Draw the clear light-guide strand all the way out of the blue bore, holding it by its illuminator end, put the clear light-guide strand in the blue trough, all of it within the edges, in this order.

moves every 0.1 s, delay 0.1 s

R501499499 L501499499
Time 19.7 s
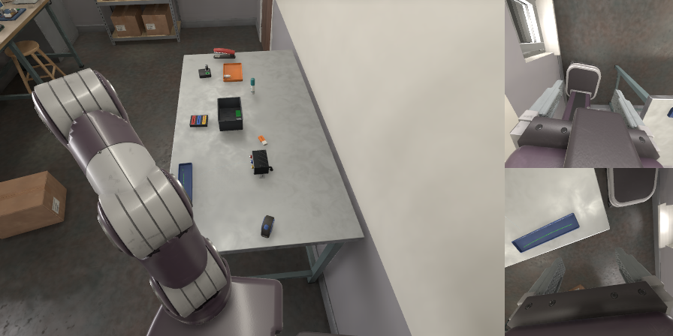C552 R424672348500600499493499400094e448556319 L386678244500600500507500600094e420564221

R503499500500502500500
R505500503500505500500
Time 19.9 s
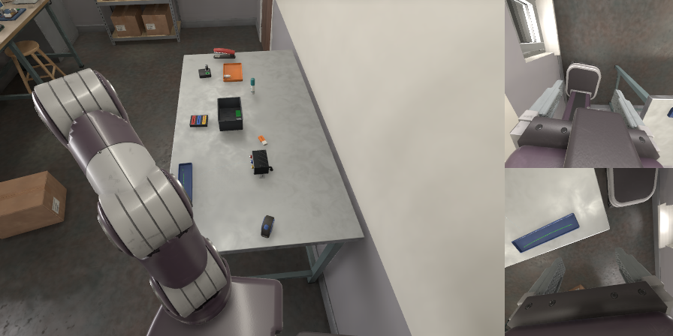C552 R424672348500600499492499400094e448556319 L386678244500600500507500600094e420564221

R510502508499510500500
R516505514498517500500
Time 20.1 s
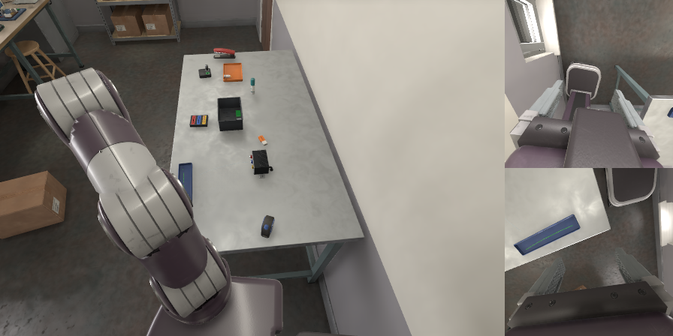C552 R425672349500600499488499401094e448556319 L386678244500600500507500600094e420564221

R521507519497524500500
R526508524497530501500
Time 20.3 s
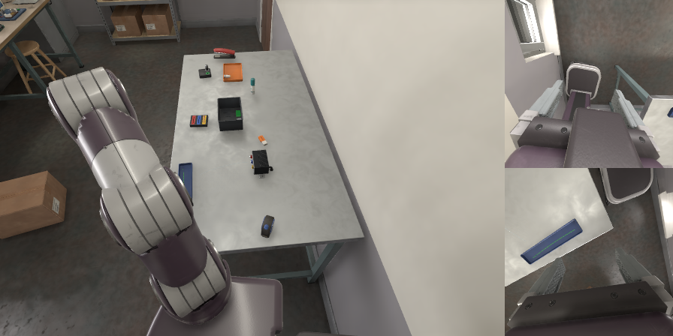C552 R429674353500600497473497404094e450558322 L386678244500600500507500600094e420564221

R529509527497532501500
R530510527497534501500
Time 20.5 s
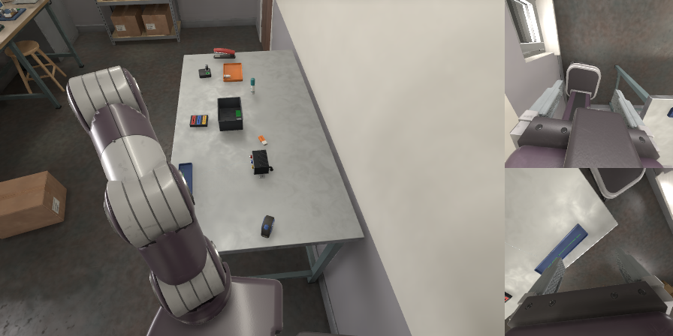C552 R434676359498600494452494413094e453560327 L386678244500600500507500600094e420564221

R530509528497534502500
R530509528497534502500
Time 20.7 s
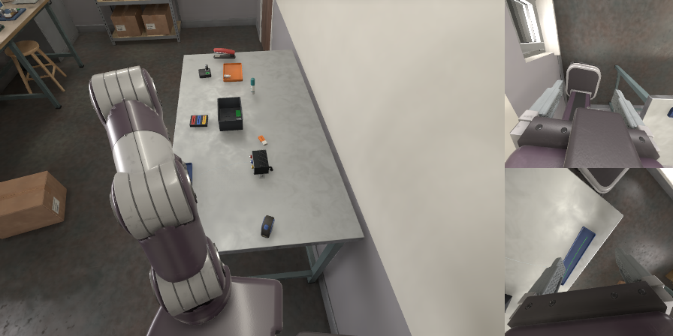C552 R440678365495600492431491428094e456563332 L386678244500600500507500600094e420564221

R530509529498534502500
R529510529498534503500
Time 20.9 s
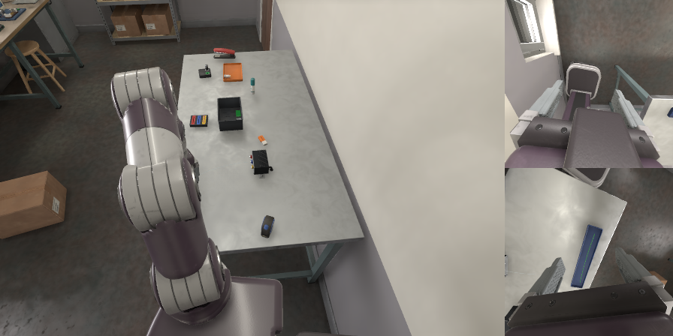C552 R446680371492599491416488448094e461565337 L386678244500600500507500600094e420564221

R529510529498534503500
R529510529499534503500
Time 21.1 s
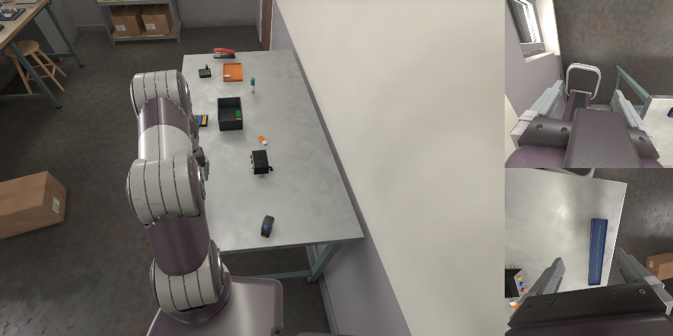C552 R452682378487599492405485471094e466569341 L386678244500600500507500600094e420564221

R529509530500534504500
R529509531500535504500
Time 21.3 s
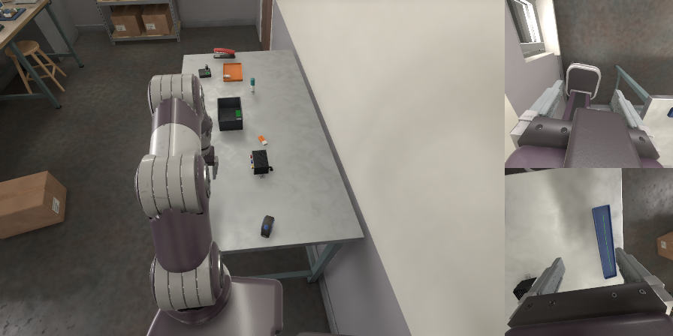C552 R458685384483598494402483496094e471572344 L386678243500600500507500600094e420564221

R530509531501535504500
R530509530501534504500
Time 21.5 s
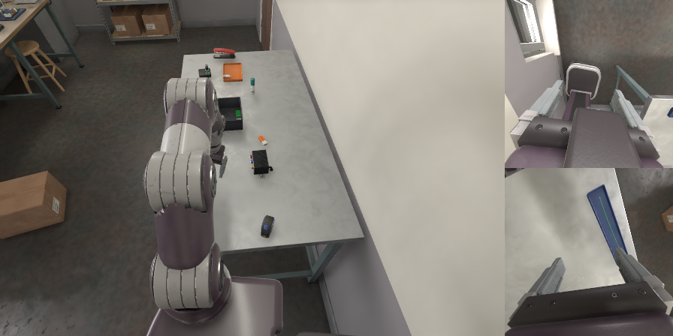C552 R464687391479598498404480521094e476576347 L386678243500600500507500600094e420564221

R530509531502534504500
R529510532502534503500
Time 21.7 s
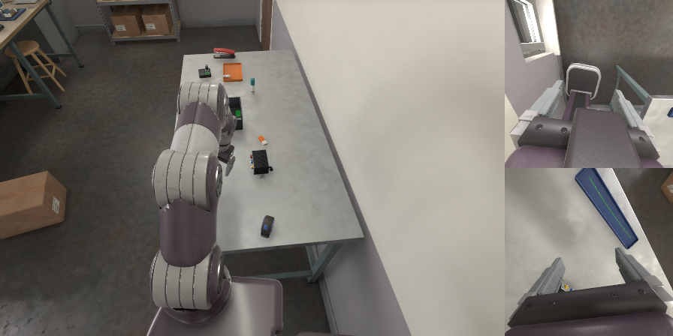C552 R470689398476597504413477545094e481580349 L386678243500600500507500600094e420564221

R530511533503534503500
R531513532504534503500
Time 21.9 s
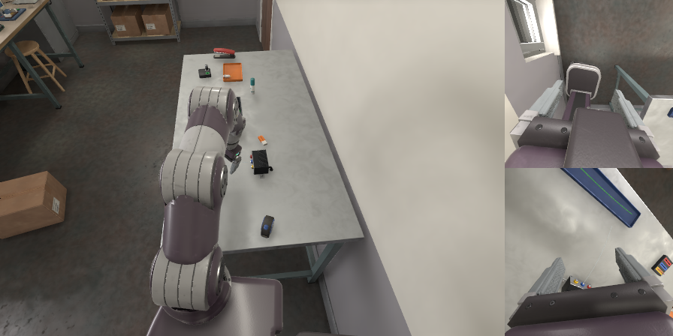C552 R476692405476596511428475565094e485584351 L386678243500600500507500600094e420564221

R532516532504534503500
R531520532504533502500
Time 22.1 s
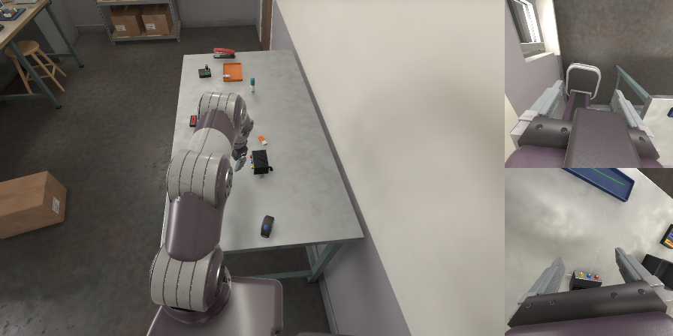C552 R483695412478596519447472580094e488588353 L386678243500600500507500600094e420564221

R528521529504528501500
R523520523504522501500
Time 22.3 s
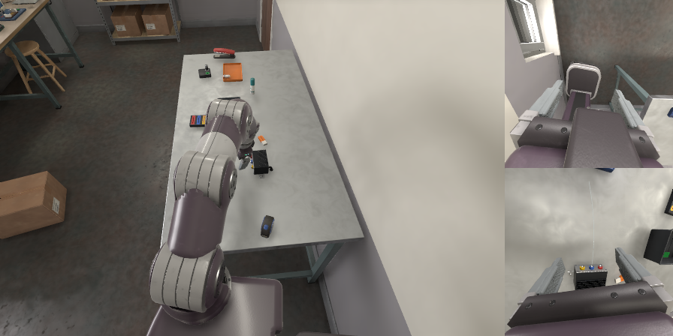C552 R489700419482595526468470590094e491594355 L386678243500600500507500600094e420564221

R517517517503517500500
R512513512503512500500
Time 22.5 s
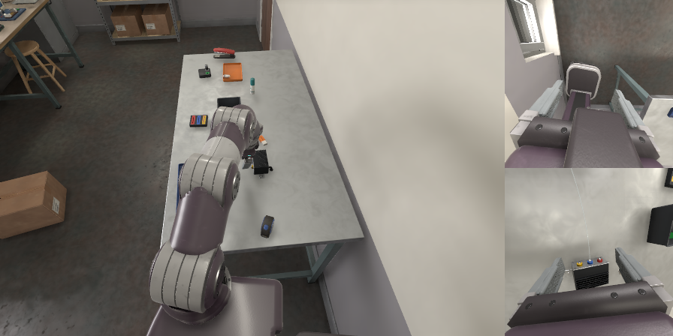C552 R494704423485594530482468593094e493601356 L386678243500600500507500600094e420564220

R507508507502507500500
R504503504
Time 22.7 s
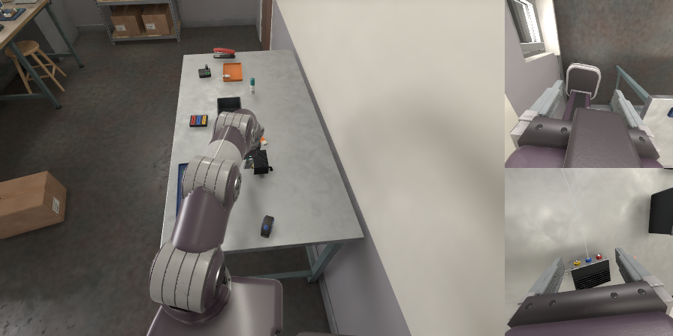C552 R496707426487594532489467594094e494605357 L386678243500600500507500600094e420564220

R502501501501501499500
hold
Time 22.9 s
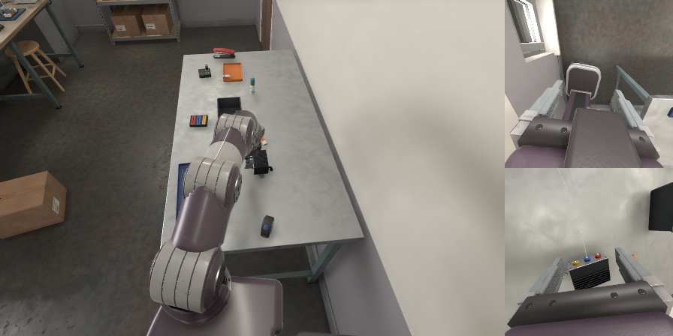C552 R497708427488594532490466594094e494607357 L386678243500600500507500600094e420564220

hold
hold
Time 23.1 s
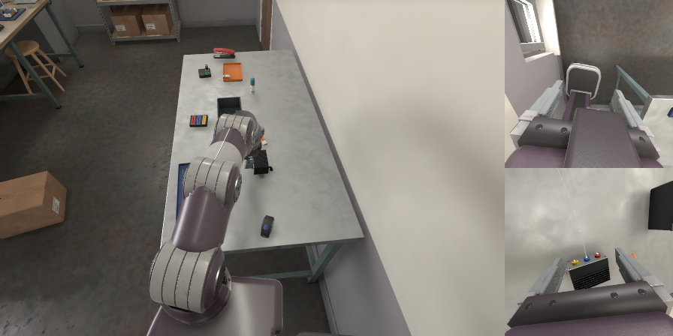C552 R497708427488594533491466594094e494607357 L386678243500600500507500600094e420564220

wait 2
R500498497
hold
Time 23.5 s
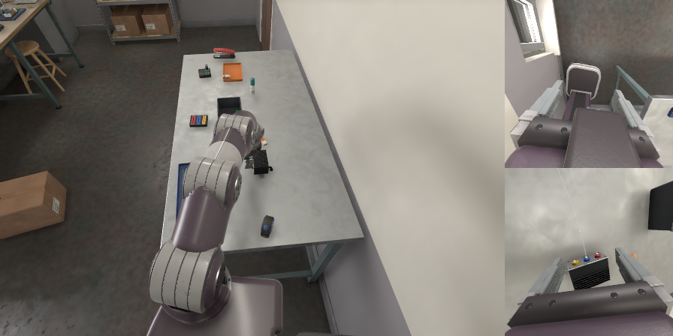C552 R497708427488594533490466594094e494607357 L386678243500600500507500600094e420564220

R500498498
hold
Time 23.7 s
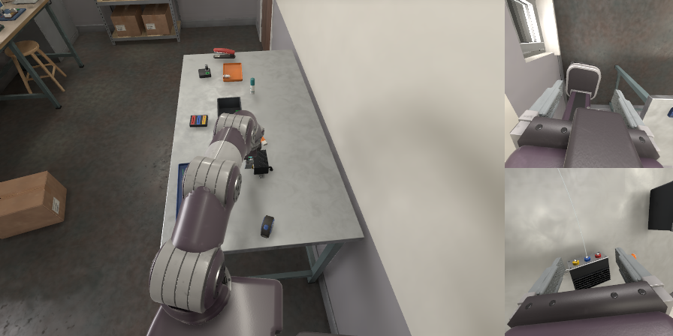C552 R497708426488594533490466594094e494606357 L386678243500600500507500600094e420564221

hold
R500503499500500501470
R500508500500500501460
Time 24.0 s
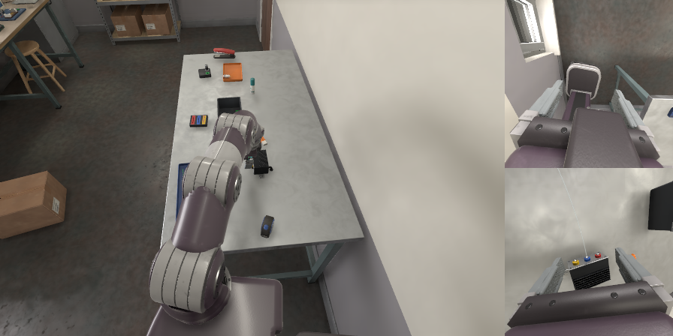C552 R497708426488594533490466594094e494606357 L386678243500600500507500600094e420564220

R499515500500500500460
R498521501500500500460
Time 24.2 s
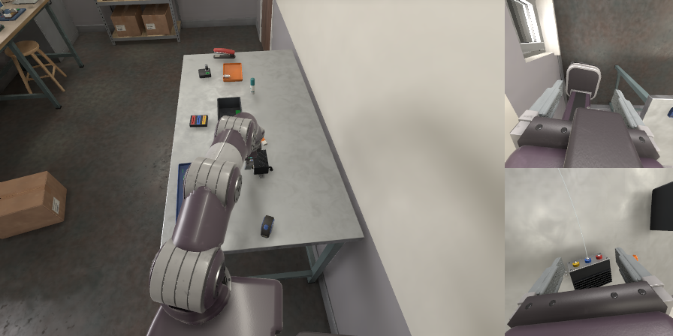C552 R497710427488594533491466594094e494608357 L386678243500600500507500600094e420564221

R498522503501500500460
R498521503501500500462
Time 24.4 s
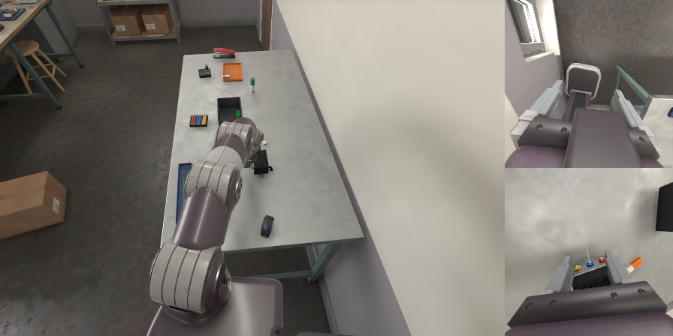C552 R496715427488594532491466594048e494613358 L386678243500600500507500600094e420564220

R498516503
R498511502
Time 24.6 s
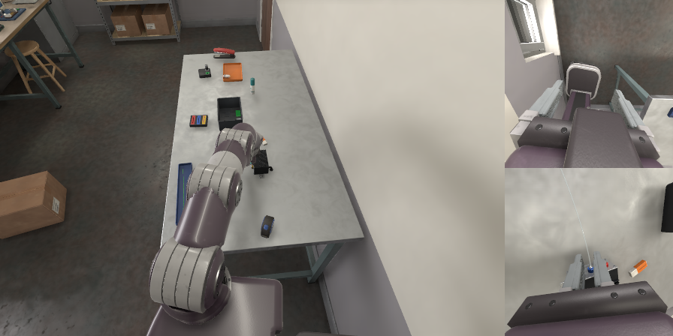C552 R496720428488594533491466594019e493619358 L386678243500600500507500600094e420564220

R499506502
R500503501
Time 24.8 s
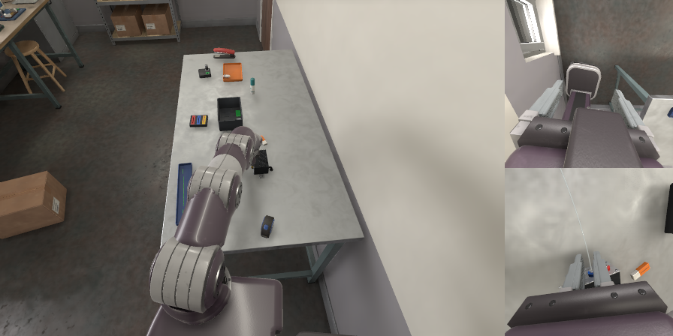C552 R495722429488594533491466594019e493622358 L386678243500600500507500600094e420564220

hold
hold
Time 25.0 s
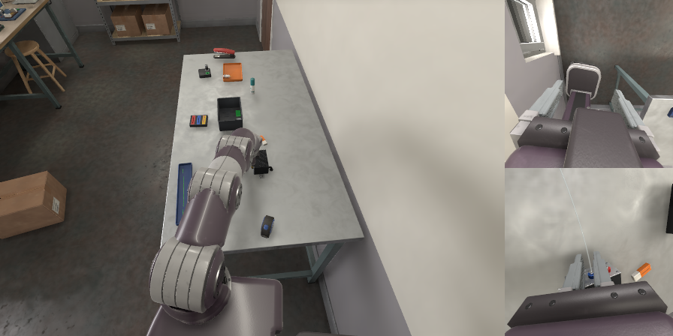C552 R495723429488594533491466594019e493624357 L386678243500600500507500600094e420564220

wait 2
R500498499500500500494
R500498500500500500480
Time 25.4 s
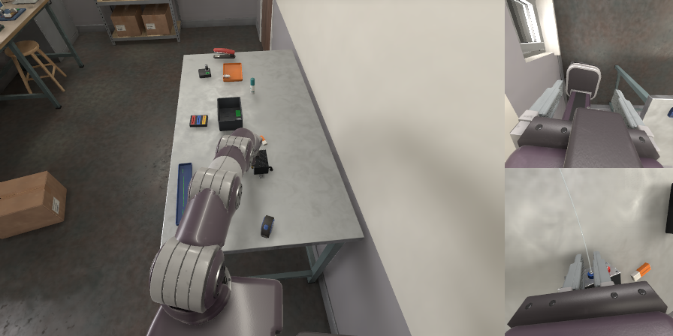C552 R495723429488594533491466593019e493624357 L386678243500600500507500600094e420564220

hold
hold
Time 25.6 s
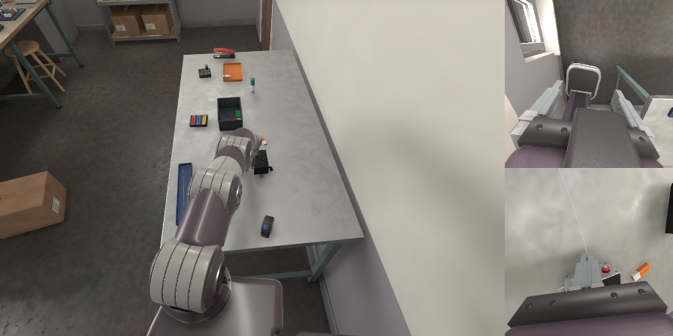C552 R495723429488594533491466594000e493624358 L386678243500600500507500600094e420564220

R498499498
R495499498
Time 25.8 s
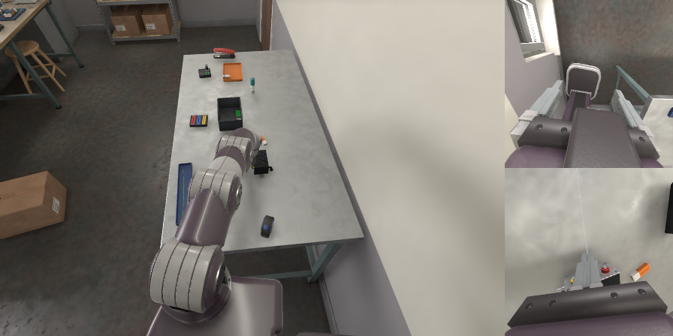C552 R495723430488594533491466594000e493624358 L386678243500600500507500600094e420564220

R492499498
R492499498
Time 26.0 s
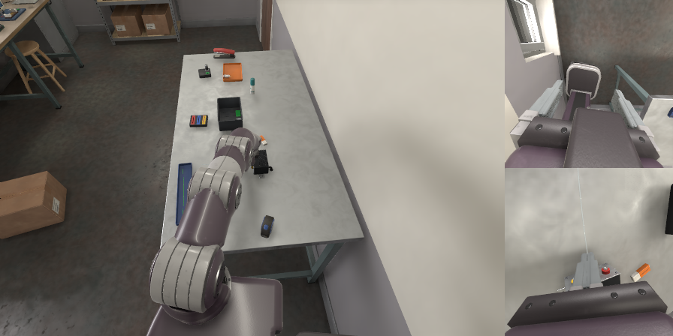C552 R494723429488594533491466594000e492624358 L386678243500600500507500600094e420564220

R492499498
R492499497
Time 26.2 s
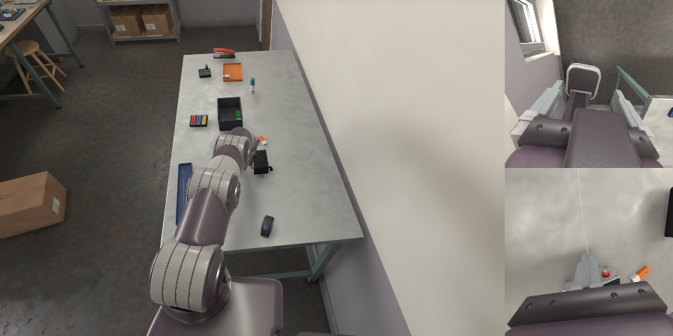C552 R493723429488594533490466593000e491623358 L386678243500600500507500600094e420564220

R492497497
R492495498
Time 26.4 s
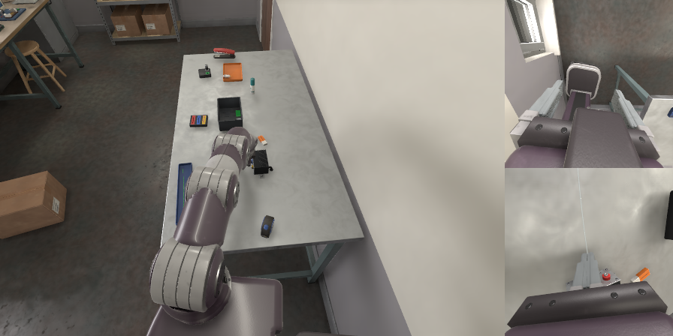C552 R491723429488594533491466594000e490623358 L386678243500600500507500600094e420564220

R494491499
R497487498
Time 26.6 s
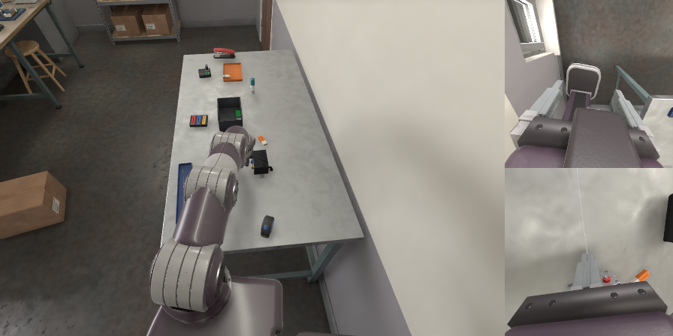C552 R489722429488594533491466594000e489621358 L386678243500600500507500600094e420564220

R499481498
R499477498
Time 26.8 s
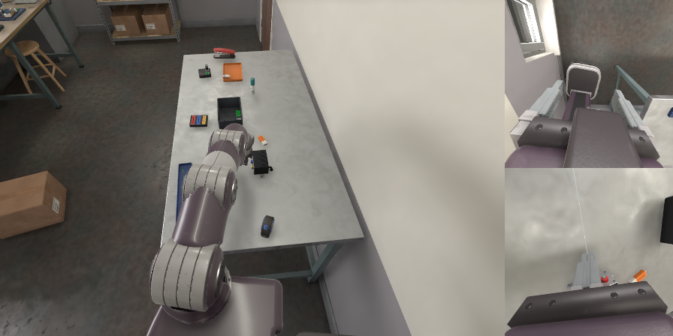C552 R488720429488594533491466593000e489619358 L386678243500600500507500600094e420564220

R499476499
R499480499
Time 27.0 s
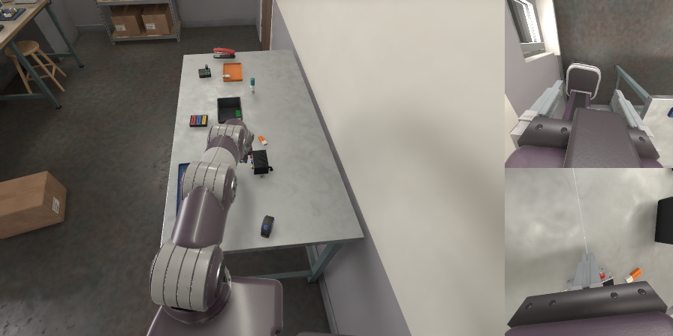C552 R488715429488594533491466593000e489614358 L386678243500600500507500600094e420564220

R500486499
R500492499
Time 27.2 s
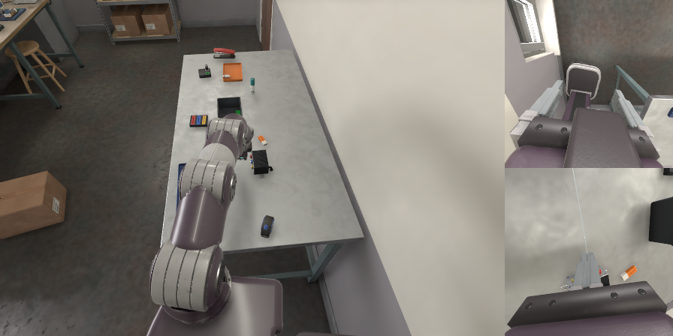C552 R488711429488594533491466593000e489610359 L386678243500600500507500600094e420564221

hold
R500498499
